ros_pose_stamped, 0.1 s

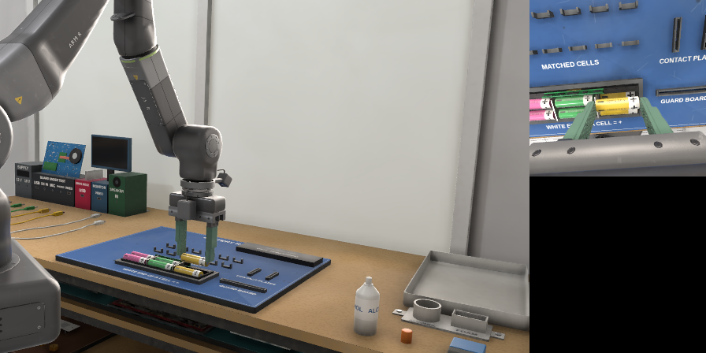R 501 98 60, 0 0 -100, 40 -92 0, 62. Base. Camera -28 -804 368, 61 78 -14, 79 -61 5
pose: {position: {x: 0.5013, y: 0.0978, z: 0.0605}, orientation: {x: -0.979, y: -0.203, z: 0.001, w: 0.002}}
gripper: {position: 0.0617}
base: {forward: 0.0000, left: 0.0000, turn_left: 0.000}

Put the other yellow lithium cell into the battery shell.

pose: {position: {x: 0.5011, y: 0.0973, z: 0.0559}, orientation: {x: -0.979, y: -0.203, z: 0.001, w: 0.002}}
gripper: {position: 0.0548}
